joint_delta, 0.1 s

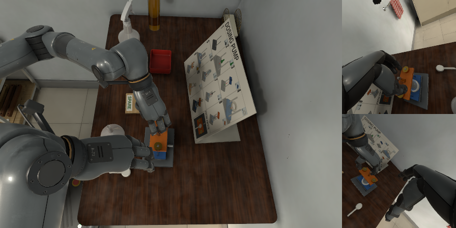R joints 94 65 -50 104 -100 97 -123, 505 -78 379, 0 0 -100, 100 0 0, 96, tips 17 -13 122, 29 106 123, 6 107 125, -18 107 121. L joints 64 50 -40 100 90 -76 -12, 597 62 226, -1 0 -100, -36 93 0, 44, tips 16 -17 124, 26 -77 124, 6 -77 124, -15 -77 121. Torso joints 546. Camera 555 -217 844, 17 42 -89, 96 -27 5

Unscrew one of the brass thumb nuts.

R500500500500500500500500 L523486505418514482445501t500500500i500500500m500501499r500500500
